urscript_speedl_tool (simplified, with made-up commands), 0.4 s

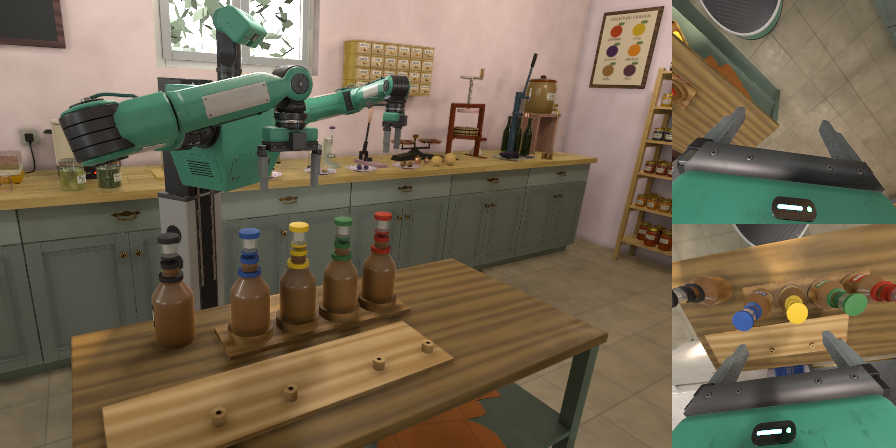R -92 207 945, 1 100 -1, 85 0 53, 110. L 207 198 1582, 0 100 0, 41 0 91, 110. Base. Camera 578, 1 30 95, 100 -4 0

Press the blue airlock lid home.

right: speedl(in_tool([-0.006, 0.037, 0.007, 0.00, 0.00, 0.00]), a=5)
right: rq_move(0)
left: speedl(in_tool([0.002, 0.000, -0.001, 0.00, 0.00, 0.00]), a=5)
left: rq_move(0)
set_base([0.000, 0.000, 0.000])
